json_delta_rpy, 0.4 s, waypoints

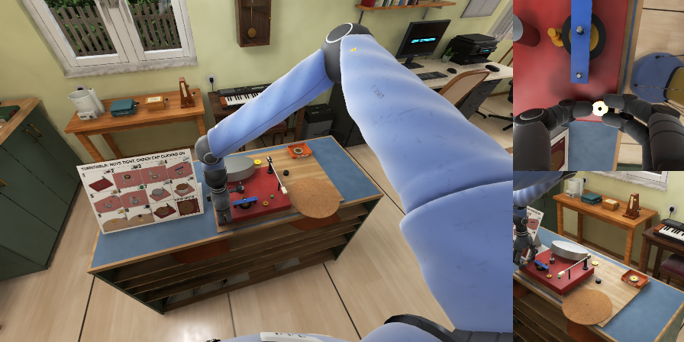R 626 67 917, 1 -1 -100, -99 -17 -1, 13, tips 0 -20 158, 15 17 160, -15 16 159. Base. Head -7 46. Camera 138 -13 1676, 69 -8 -72, -12 -99 0

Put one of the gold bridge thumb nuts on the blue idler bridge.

{"arm": {"position": {"x": 1.6, "y": -2.5, "z": 29.7}, "rotation": {"roll": 0.1, "pitch": 0.0, "yaw": 8.9}, "grip": 0.00, "thumb": {"thumb_x": 0.0, "thumb_y": 4.5, "thumb_z": -1.9}, "index": {"index_x": 0.0, "index_y": -4.6, "index_z": -1.7}, "middle": {"middle_x": 0.0, "middle_y": -3.5, "middle_z": -1.6}}, "base": {"forward": 0.0, "left": -0.1, "turn_left": 0.0}}
